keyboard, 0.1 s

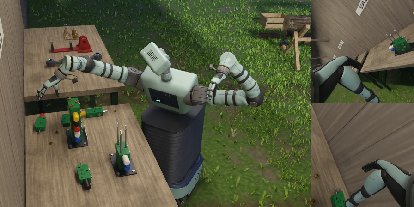R -503 921 1600, -22 97 5, -80 -15 -59, 81, tips 13 -11 103, 20 89 104, 6 89 105. L 305 839 1517, -15 94 -30, 45 34 83, 81, tips 13 10 103, 18 -89 104, 3 -90 105. Base. Camera 1157, 2 51 86, 100 -4 0

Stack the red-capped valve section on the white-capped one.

R> a13 f16 w11 k1 e3 l2
